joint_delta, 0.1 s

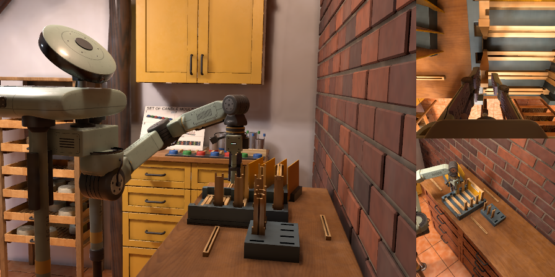R joints -87 108 66 104 66 108 146, 598 225 103, 0 0 -100, 17 -99 0, 24. Torso joints 610. Base. Camera 1000 -1175 411, -33 94 -12, 94 34 2

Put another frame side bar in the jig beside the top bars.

R495521465522457514461500 B500500500
